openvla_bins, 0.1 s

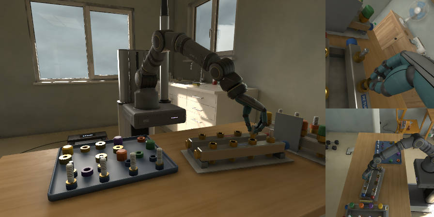R 290 64 616, 1 98 19, 83 10 -55, 4, tips 13 31 105, 21 46 105, 6 48 105. Base. Camera 307, 0 -98 -21

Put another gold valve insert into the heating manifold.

128 130 129 128 128 128 0 128 128 128 128 128 128 128 128 128 128 128 128
